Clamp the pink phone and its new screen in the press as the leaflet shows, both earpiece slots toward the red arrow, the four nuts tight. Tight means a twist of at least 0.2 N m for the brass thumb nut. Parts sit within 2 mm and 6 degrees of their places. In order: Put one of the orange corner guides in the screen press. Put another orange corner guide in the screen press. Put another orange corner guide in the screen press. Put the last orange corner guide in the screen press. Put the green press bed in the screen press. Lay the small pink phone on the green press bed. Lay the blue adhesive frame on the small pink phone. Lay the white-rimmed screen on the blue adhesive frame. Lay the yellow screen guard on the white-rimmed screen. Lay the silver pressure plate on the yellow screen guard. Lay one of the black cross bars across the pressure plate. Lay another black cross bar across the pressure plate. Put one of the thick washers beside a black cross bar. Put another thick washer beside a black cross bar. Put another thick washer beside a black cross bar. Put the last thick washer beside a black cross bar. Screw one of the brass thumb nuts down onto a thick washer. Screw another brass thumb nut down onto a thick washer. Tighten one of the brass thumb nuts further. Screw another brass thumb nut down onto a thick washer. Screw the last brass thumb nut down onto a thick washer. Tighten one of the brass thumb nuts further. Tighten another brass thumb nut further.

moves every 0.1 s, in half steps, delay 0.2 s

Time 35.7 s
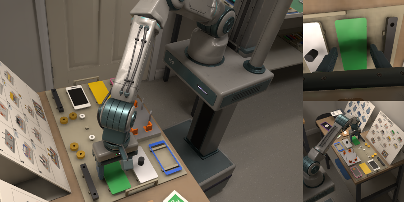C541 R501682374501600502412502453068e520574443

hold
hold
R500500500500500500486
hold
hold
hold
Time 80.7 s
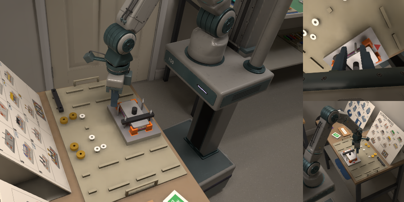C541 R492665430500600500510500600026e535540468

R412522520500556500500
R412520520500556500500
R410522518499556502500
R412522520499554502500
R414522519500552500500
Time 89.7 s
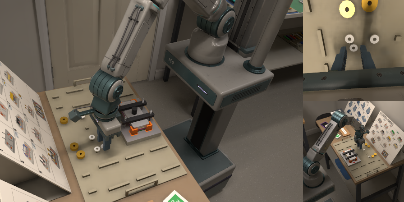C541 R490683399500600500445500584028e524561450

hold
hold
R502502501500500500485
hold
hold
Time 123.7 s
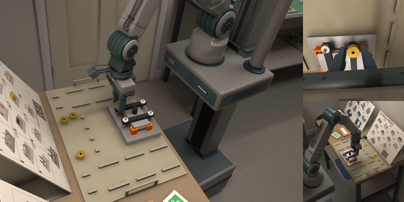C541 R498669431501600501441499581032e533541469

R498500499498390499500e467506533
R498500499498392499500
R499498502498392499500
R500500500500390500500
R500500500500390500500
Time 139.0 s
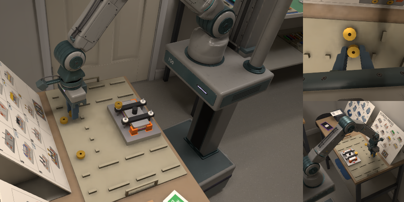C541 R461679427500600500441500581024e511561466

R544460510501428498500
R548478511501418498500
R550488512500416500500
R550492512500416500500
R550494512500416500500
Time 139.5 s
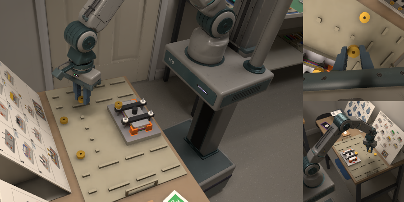C541 R470665429500600501409500542024e517550475

R550494512498414499500e504482537
R551494513499414497500e504484537
R550492512500416500500e509484533
R551492511500416500500
R551492513500414500500
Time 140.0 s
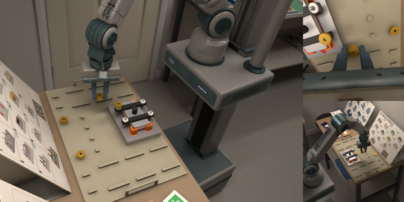C541 R484664433500600500407500464024e520544484

R550492515500414500500
R550494512500416500500
R551494511500416500500
R551494511500416500500
R551492513500416500500
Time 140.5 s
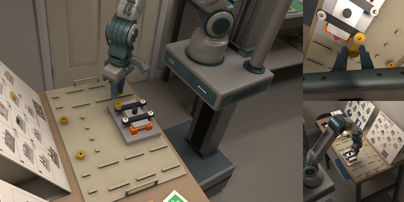C541 R497662436500600500461500408024e523540491

R551492513500414500500
R550494512500414500500
R548502511501418498500
R545510512501424498500
R533522508500444500500
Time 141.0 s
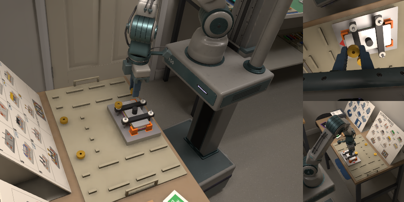C541 R511660440500600500539500408024e525537498

R519528504500468500500
R509520501500486500500
hold
hold
hold
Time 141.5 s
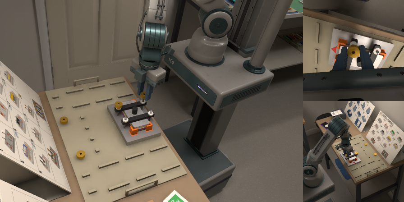C541 R519665442500600501575500433024e522539498

R498502499
R499504502
R499508502
R500512500
R500512500
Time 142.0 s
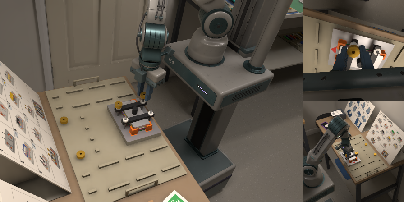C541 R519666442500600501575500433024e522539498

R500512500500500500490
R500516500
R499516502
hold
hold
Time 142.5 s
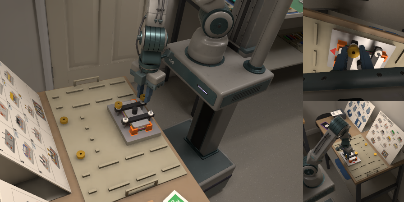C541 R519669442500600501575500434023e521541496

R501500503500546500500
R501500503500592500500
R501502503500612500500
R502502504501614498500
R502502504501614498500
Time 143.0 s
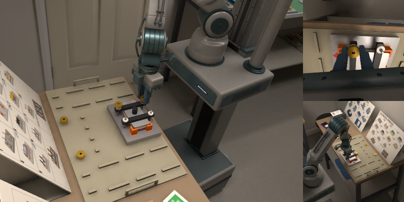C541 R519669442500600500550500413023e523539493

R502502504501614498500
R502502504501614498500
R503502502501614498500
R503502502501614498500
R503502502501614498500
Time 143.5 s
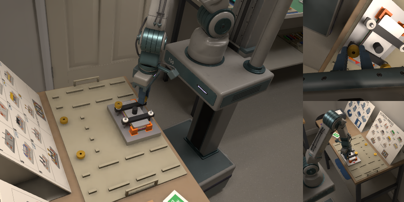C541 R518669442500600500449500414023e532536486

R503502502501614498500
R503504502501614498500
R503504502501614498500
R502504504501614498500
R502504504501614498500
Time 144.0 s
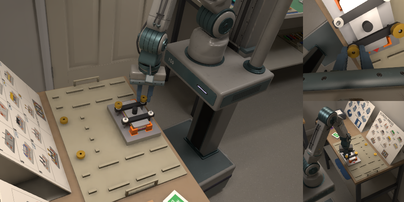C541 R518669442500600500400500501023e539534479

R502504504501614498500
R502504504501614498500
R502504504501614498500
R504504505501614498500
R504504505501614498500
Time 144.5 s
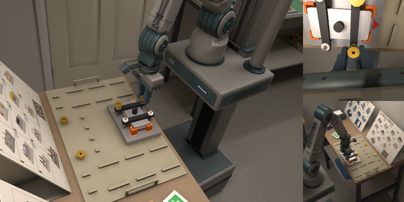C541 R518669442500600500451500587023e545533473

R504504505503614499500
R504504505503614499500
R504504505501614498500
R504504505501614498500
R504504505503614499500
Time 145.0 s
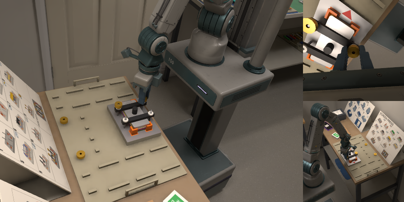C541 R518669441500600500551500586023e552534467

R504504505503614499500
R505504506503614499500
R505504506503614499500
R505504506503614499500
R505504506503606499500e522510474
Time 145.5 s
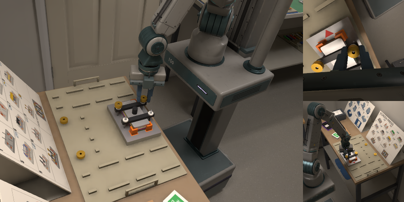C541 R518669441500600500600500499023e559535460

R505504506503566499500e513506485
R505504506503526499500e506504492
Re503504495
hold
R505504506501498498510
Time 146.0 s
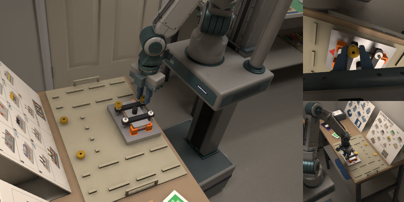C541 R518669441500600500575500434023e563537456

R504502505501488498509
R499500502500472500500
R497498498500440500500
R498498499500408500500
R500500500500392500500
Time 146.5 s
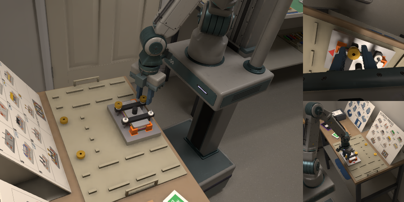C541 R518669442500600500581500442032e563537457

R500500500500390500500
R500500500499390497500
R500500500499390497500
R500498500498390499500
R500498500500392500500
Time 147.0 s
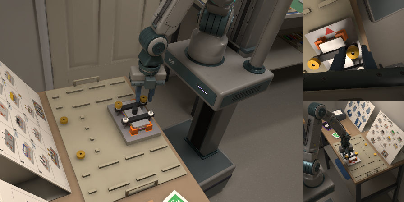C541 R518669442500600501595500532032e556535463

R500500500500392500500
R498500499498390499500
R499500502499390497500
R499500502500390500500
R500500500500390500500
